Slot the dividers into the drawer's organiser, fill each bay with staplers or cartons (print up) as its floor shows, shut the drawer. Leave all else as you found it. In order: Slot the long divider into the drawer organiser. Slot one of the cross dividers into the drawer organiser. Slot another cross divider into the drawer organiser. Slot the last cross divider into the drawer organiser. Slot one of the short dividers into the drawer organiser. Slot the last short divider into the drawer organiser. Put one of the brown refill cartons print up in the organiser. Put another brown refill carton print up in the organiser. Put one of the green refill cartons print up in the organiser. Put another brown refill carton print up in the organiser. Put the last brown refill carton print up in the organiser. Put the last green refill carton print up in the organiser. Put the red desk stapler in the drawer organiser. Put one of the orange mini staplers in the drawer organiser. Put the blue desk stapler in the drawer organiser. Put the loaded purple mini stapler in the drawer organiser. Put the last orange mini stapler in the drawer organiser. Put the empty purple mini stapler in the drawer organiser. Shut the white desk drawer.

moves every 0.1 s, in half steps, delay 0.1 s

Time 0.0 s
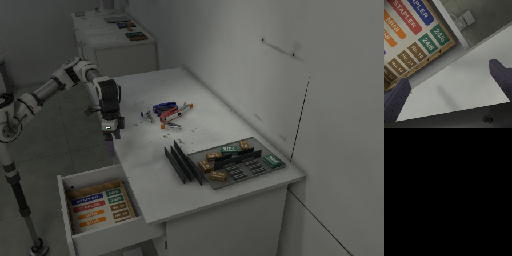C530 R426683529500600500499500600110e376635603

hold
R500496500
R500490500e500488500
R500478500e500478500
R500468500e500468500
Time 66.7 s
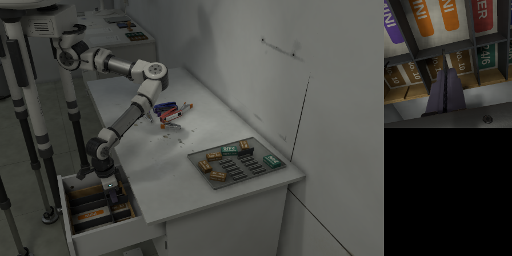C530 R428720498511599504460501592002e465628567

hold
R500512500505500491500
R500524500508500483500
R499526498505500487500
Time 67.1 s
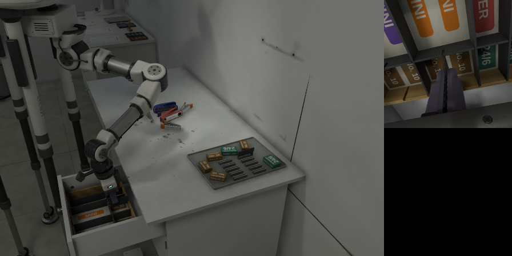C530 R428722498515599506460500592002e464629565

R500520500
R500510500
R500504500
hold
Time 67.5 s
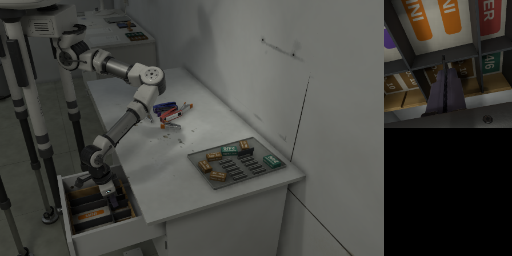C530 R428725498519598508460501592002e462630561

hold
R497508499
R495516498
R497516499
R498512501
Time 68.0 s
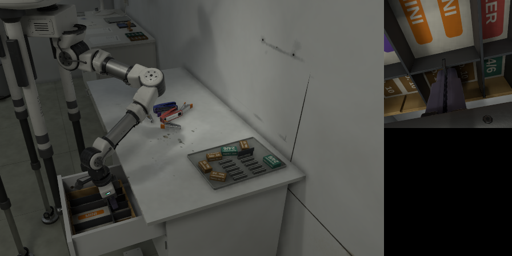C530 R428728497519598508460501592002e462631561

R500506500
hold
hold
R500504500501500502516
hold
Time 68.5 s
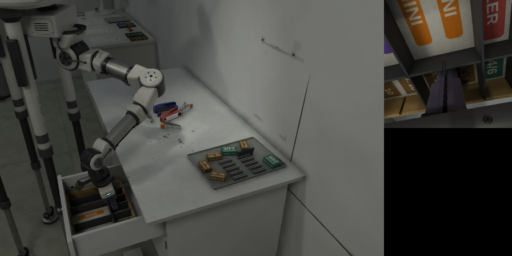C530 R428728497519598508460501592002e462632561

hold
hold
hold
hold
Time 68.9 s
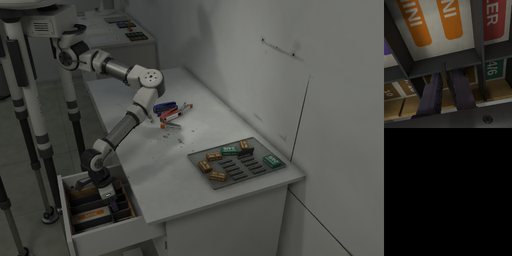C530 R428729497519598508460500592018e462632560

R500488500
R500468500
R500442500
R500420500
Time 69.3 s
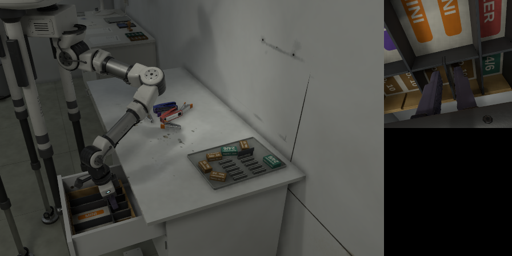C530 R428724497518598508460500592018e462630561

R501400497
R502388499
R512386503500498500500
R528394509500496500500e513442538
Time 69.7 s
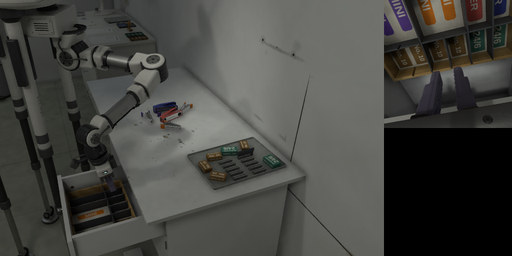C530 R428702497519598508460500592018e465618564

R546414514498478501500e513458547
R561440518495448503500e514480555
R578464521491428504500
R591482526489420505500
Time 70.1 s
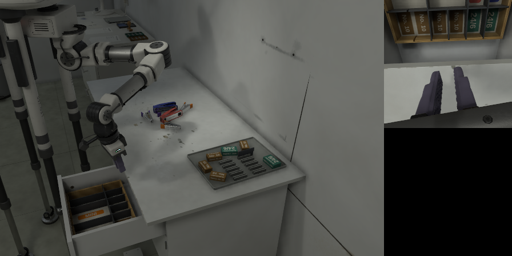C530 R439685501515598509438503578018e467609574

R599492529488418503500
R606496530488420503500
R609498531488422503500
R614498531488422503500
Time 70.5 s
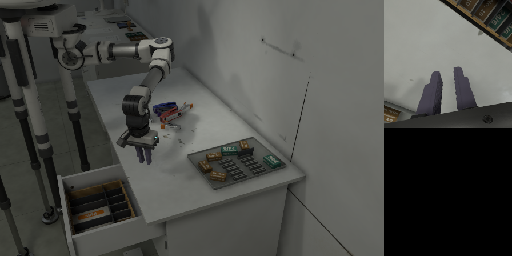C530 R461683507507600507404504529018e470610589

R615496530488422503500
R615496530491426504500
R613498529492428502500
R606498528491428495500
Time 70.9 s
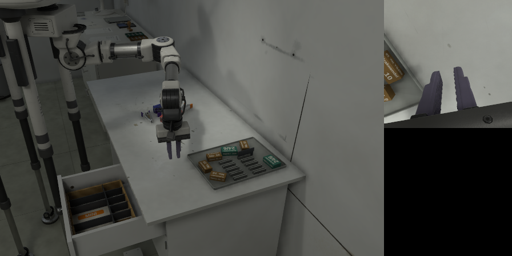C530 R486682514501600501404501472018e470612600

R601498528494426492500
R598496527495424489500
R598496527496422486500
R601496528496420486500
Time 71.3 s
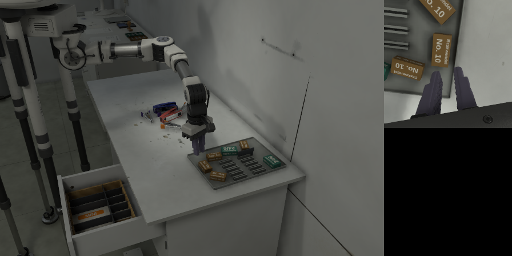C530 R508682520507600499435503424018e470613603

R602498530496420486500
R605498531496420486500
R606496530496422486500
R609494531496422486500
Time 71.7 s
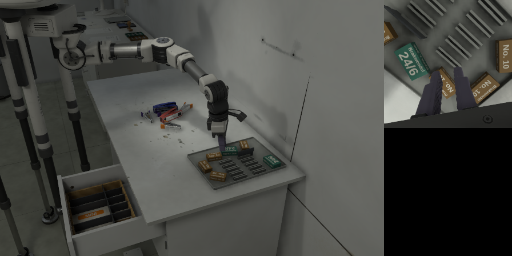C530 R531681527515599503490504401018e470613600

R599496529497428488500
R584498525498440490500
R556498516498458492500
R525498506
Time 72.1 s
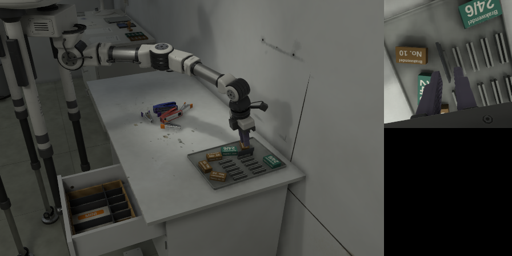C530 R551680533519598509539501408018e470615586

hold
hold
hold
R502516508499500498500
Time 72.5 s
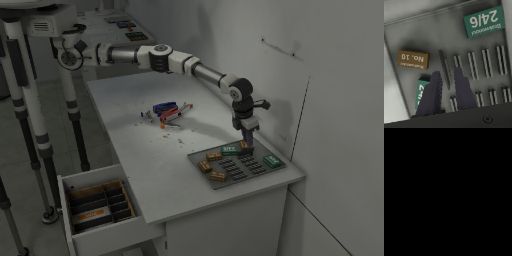C530 R552680533520597510543500410018e470615583

R503534516
R503544516
R500542504
R500536500
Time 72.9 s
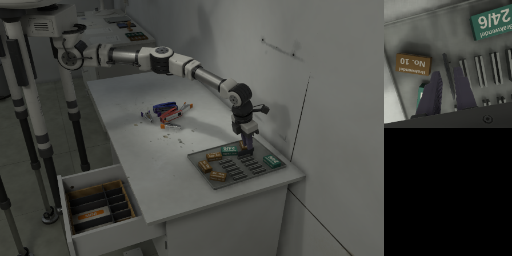C530 R553687536521597509543500410018e470618585

R500530500
R500518500
hold
hold
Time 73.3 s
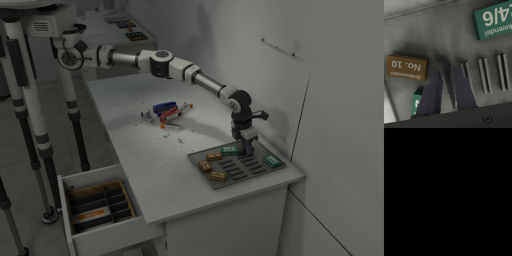C530 R553692536521597509543500410018e469621584

R500500500500500500482
hold
hold
hold
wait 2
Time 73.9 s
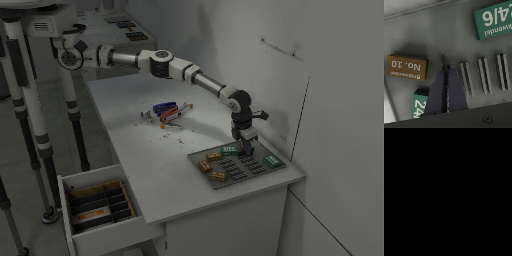C530 R553692536521597509543500410002e469621584

hold
hold
R499478498
R494456496500502500500
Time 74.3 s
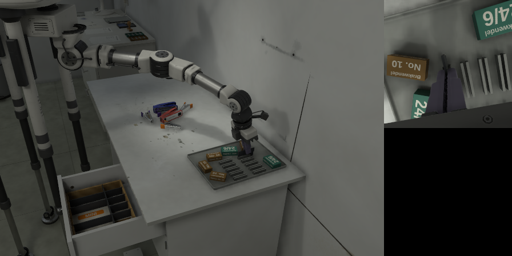C530 R553692536521597509543500410002e469621584

R479450488500510500500
R461462478500522500500
R452476472500546500500
R447488467499570503500
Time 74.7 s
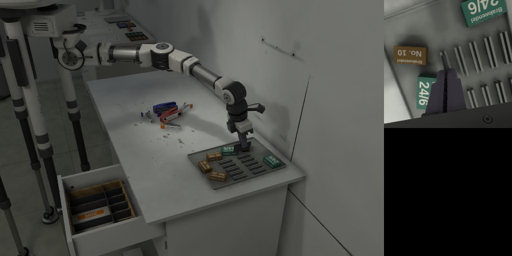C530 R547683532522597507531500405002e470616590

R439494464499582503500
R432498459501584502500e498506547
R427500457501584502500e500508538
R422500455501584502500
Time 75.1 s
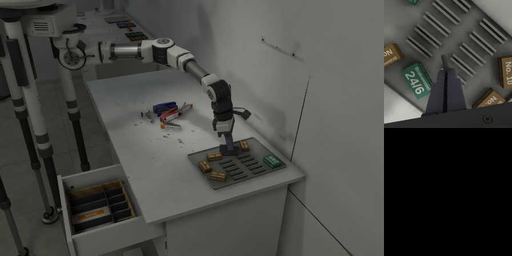C530 R533681524522597494471500404002e470614601

R420500455500584500500
R420500455498584501500
R420502455499584503500
R420502455501584502500
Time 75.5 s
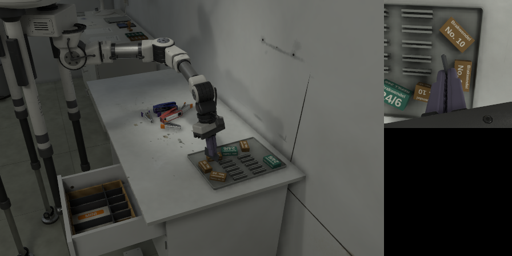C530 R516681514514597482420500440002e470615606

R418502456501584502500
R418500456501584502500
R417500459500584500500
R417500459500584500500
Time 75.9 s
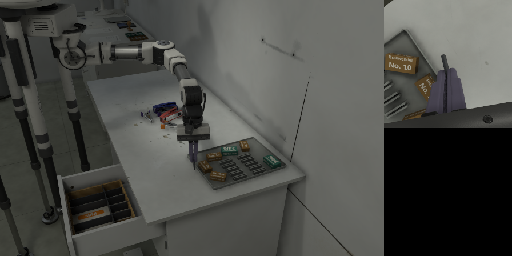C530 R498682505500597477400500499002e470617604

R420500460501584502500
R421502462501584502500
R425504466500584500500
R433504469500582500500
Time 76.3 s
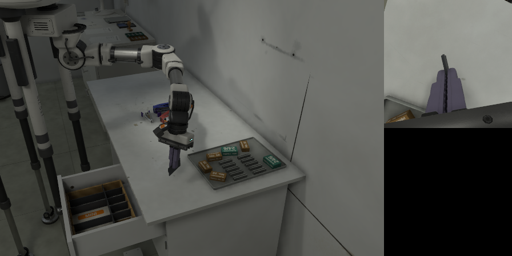C530 R481682496487597482418500558002e470619597

R442508474501576502500
R450514477501566502500
R458526480500540500500
R468536484
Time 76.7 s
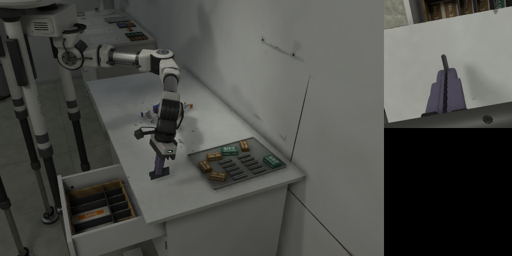C530 R468684491479597491459500591002e470621586

R482540491e497528493
R495536498
R500528500
R502520499
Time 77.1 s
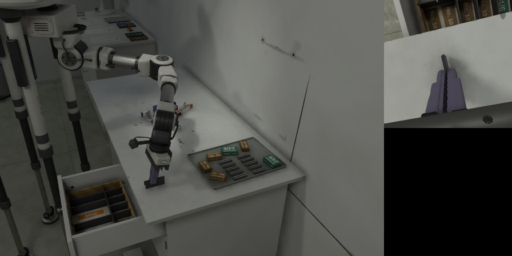C530 R465692489479597491460500592002e469626584

hold
R501508502500500500500
hold
hold
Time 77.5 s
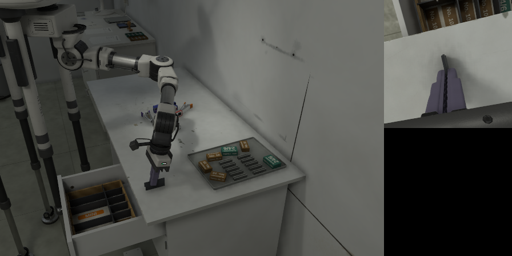C530 R465693489479597491461500592002e469627584

R500506500
R500504500502500499511
hold
hold
hold
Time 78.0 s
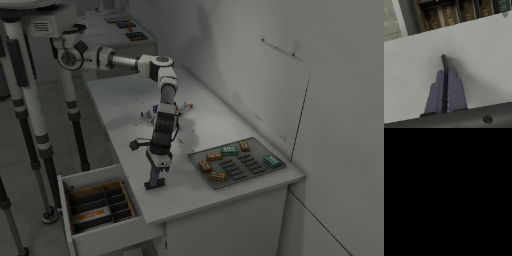C530 R465694489479597491461500592011e469627584

R500500500501500497500
R500500500503500488500
R500500500508500479500
R497498499512500473500
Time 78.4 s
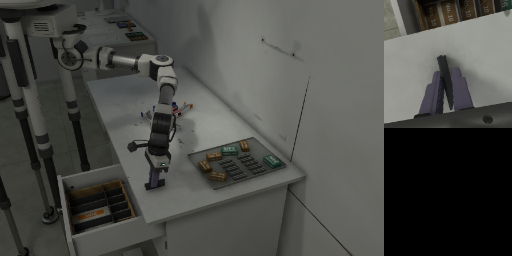C530 R465694489485599493461500592013e469626583

R497498497512500473500
R497500497512500473500
R497500499512500473500
R496498500512500473500
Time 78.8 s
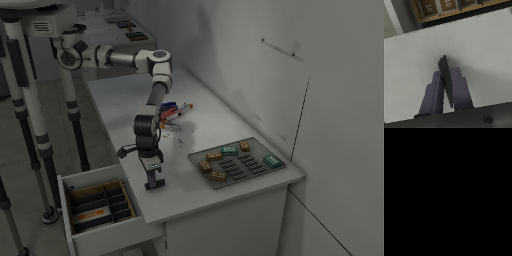C530 R464694489505600502461500592013e468619577

R497498499511500475500
R497498499506500484500
hold
hold
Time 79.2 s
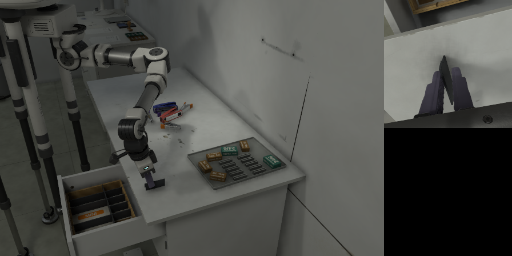C530 R464694489520598508461501592013e467614570

R500500500501500502487
hold
hold
hold
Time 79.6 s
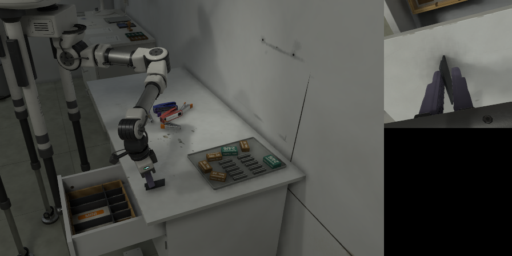C530 R464693489519598508461500592005e467614570

hold
hold
R497478497
R489454494
R457444483499500503500
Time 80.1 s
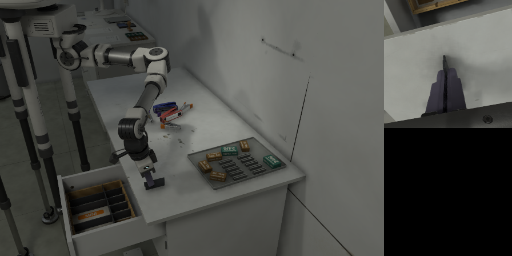C530 R464692488519598508461500592002e467613570

R424452469498500505500
R401472458496500506500
R396498456496500506500
R406536460497500508500
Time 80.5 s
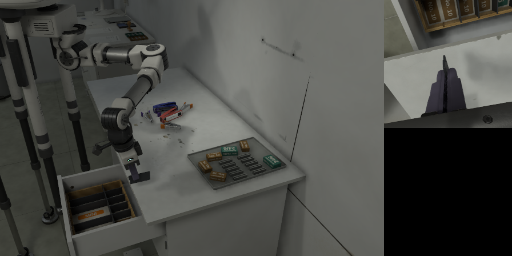C530 R450682482516598506461501592002e465609564

R428568469497500508500
R462596484
R493608499
R511602506
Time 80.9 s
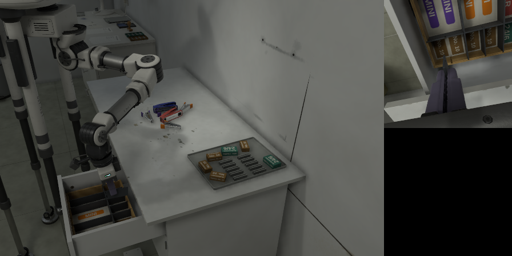C530 R434695476512599505461500592002e461617554

R514586507
R511566506
R509546505
R505524502
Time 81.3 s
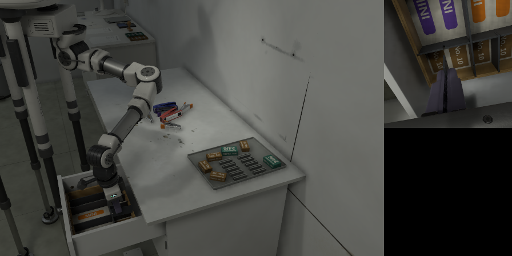C530 R436714477512599505460500592002e460627554

hold
R500500500
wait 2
R500510500
R500518500
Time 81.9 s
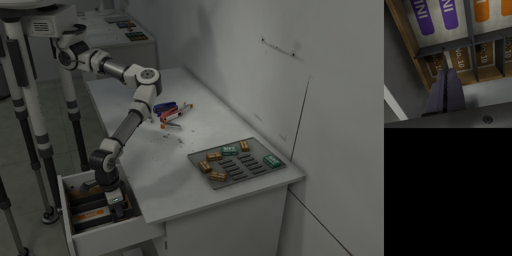C530 R437717477512599505461500592002e459629554

R503514501
R505504502
R503502503
hold
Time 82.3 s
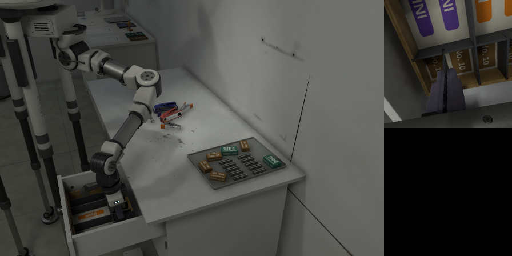C530 R438720477512599504461500592002e459630554

hold
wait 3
R503500501
hold
hold
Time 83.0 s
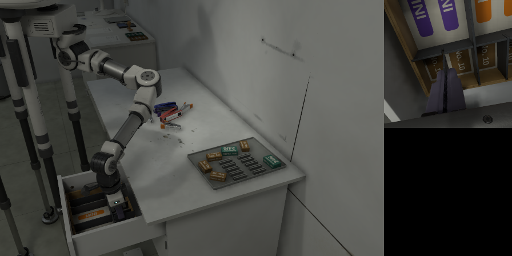C530 R438720478512599504461500592002e459630554

hold
R502512499503498492500e492510488
R502524499506498484500
R499526498
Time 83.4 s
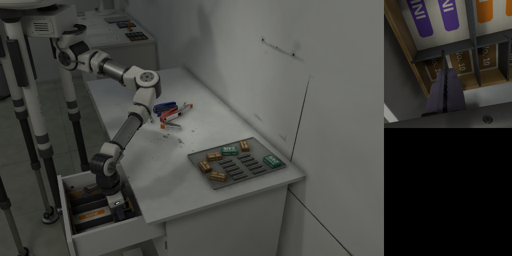C530 R438722478515599506460500591002e459631554

R499520498502500495500
R498512501
hold
hold
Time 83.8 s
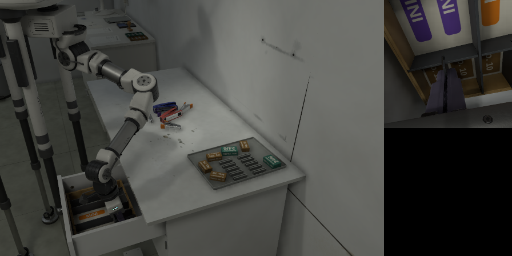C530 R438726478519598508460501591002e456633550

hold
R497508497
R492516497501502502500
R495516498
R497510499
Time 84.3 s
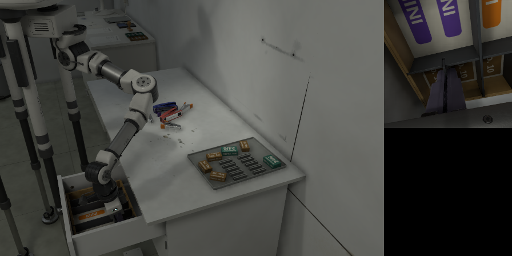C530 R437727477519598508460500592002e456634550

R499506498
hold
hold
R500506500498500501516
hold
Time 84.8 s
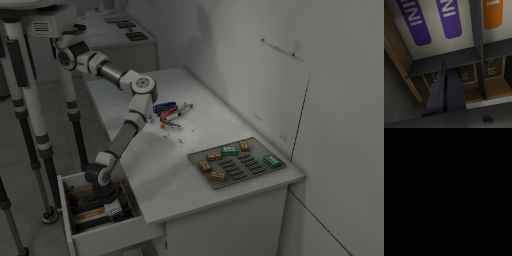C530 R437728477519598508460500592002e456634549

hold
hold
R500502500500500500500
R500498500
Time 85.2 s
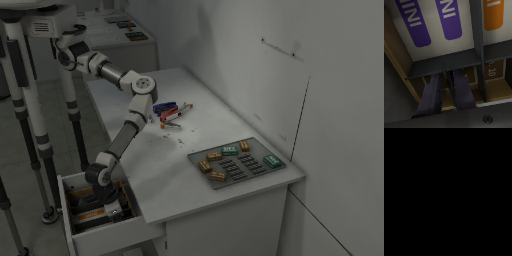C530 R437729477519598508460500592018e456635550

R499488498
R499468498
R500442500
R500420500
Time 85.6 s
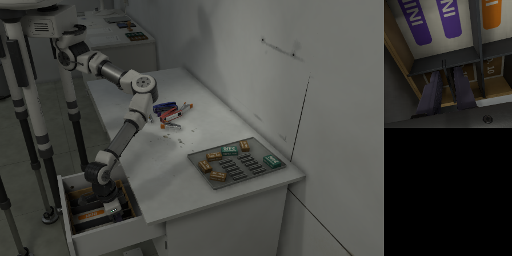C530 R437726477519598508460500592018e456633550

R503400501
R505386502
R518384511
R539394526
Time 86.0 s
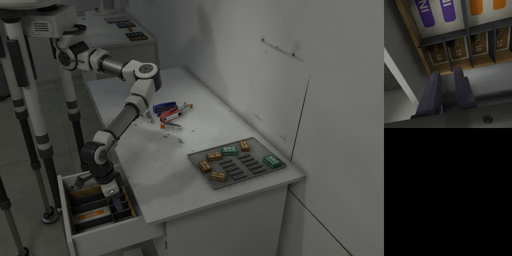C530 R437705477519598507461501592018e459621552

R563418541500502500506
R585448555502506499500
R598474565502506499509e528484584
R603490569502506499500
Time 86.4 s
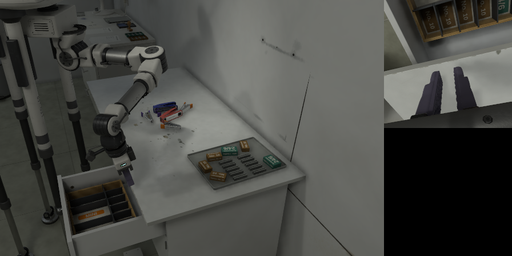C530 R450687486520598507463501593018e465610565

R603496569502506499510
R603496569
R603498569500504500503
R603498569499506498500
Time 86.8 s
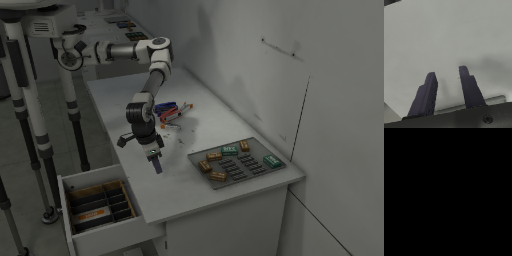C530 R472685501520598507466500594031e469608584

R604496569501506497504
R604496569502506499500
R603498569502506499503
R603498569501504497500
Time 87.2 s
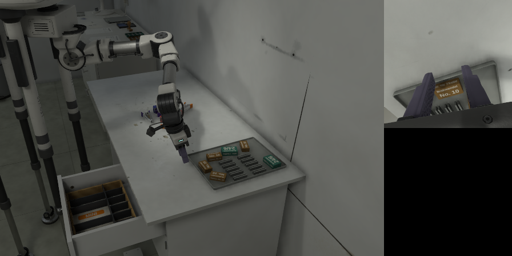C530 R495684516521598506471500596038e470607599

R593496563501504497503
R576496551500504500500
R551498534500504500500
R523500516
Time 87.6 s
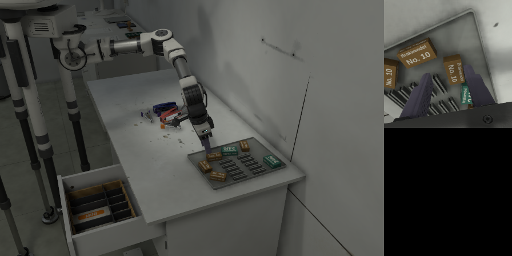C530 R514684529522597506474500597044e469607608

hold
hold
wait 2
R499500498
hold
